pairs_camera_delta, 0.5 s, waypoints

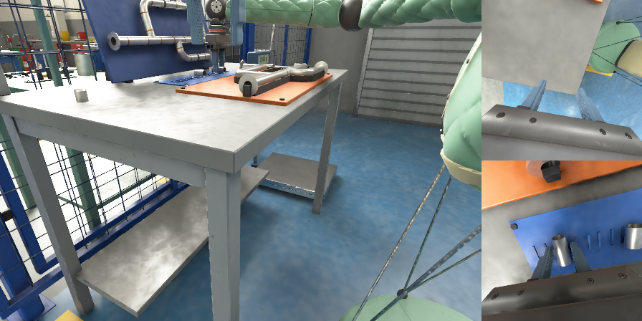R -87 -367 1054, 0 90 43, -47 38 -80, 35. L -37 -188 402, -1 90 43, 88 20 -42, 60. Camera 943, 1 -90 -43

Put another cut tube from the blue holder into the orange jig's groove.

R: position x=+0 y=+0 z=+1 grip=-35 | L: position x=+0 y=+0 z=+0
